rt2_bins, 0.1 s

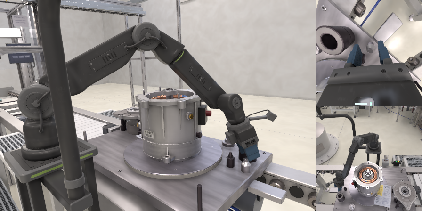R 494 -343 49, 28 -24 -93, -65 -76 0, 43. Camera -174 -612 376, 68 70 -23, 70 -71 -6

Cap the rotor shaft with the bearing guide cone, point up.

0 128 128 121 128 128 128 138
